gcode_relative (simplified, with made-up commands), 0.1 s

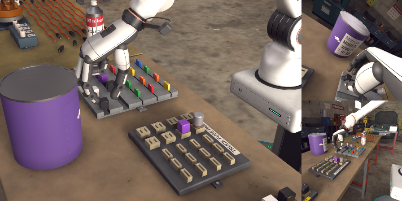R 682 -45 44, 4 -1 -100, 98 -18 4, 31, tips 22 40 177, 33 92 178, 9 92 178, -14 57 94, -31 55 84. Base. Camera 1001 733 532, -43 -74 -52, -87 50 2

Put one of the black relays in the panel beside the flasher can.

G91 G1 X-0.2 Y0.3 Z-3.2 A0.0 B0.0 C0.0 S27.3
M100 (thumb) -1.0 3.5 -0.2
M100 (index) 0.0 -1.0 0.0
M100 (middle) 0.0 -3.0 0.0
